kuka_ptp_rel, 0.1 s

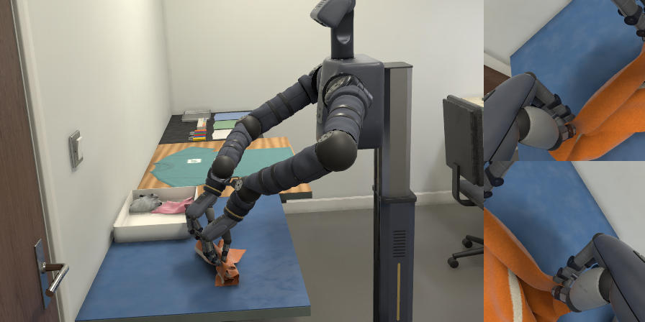R joints 62 -6 -92 70 36 -60 56, 507 189 65, -5 -3 -100, 84 53 -6, 1, tips 15 33 125, 21 49 125, 4 51 125, -13 47 121, -27 49 109. L joints 50 75 -85 115 30 -46 69, 455 346 66, -5 -1 -100, -100 -6 5, 0, tips 14 -35 125, 20 -50 126, 3 -49 125, -13 -47 122, -28 -49 109. Torso joints 772. Base. Camera 345 1847 748, 2 -97 -26, -100 0 -6

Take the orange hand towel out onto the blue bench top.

R: PTP_REL {A1 -0.38, A2 -1.81, A3 -0.01, A4 -3.84, A5 0.81, A6 1.79, A7 -2.01}
R: GRIP(0.0)
L: PTP_REL {A1 -0.39, A2 -0.41, A3 -0.11, A4 -1.98, A5 0.10, A6 1.46, A7 -0.41}
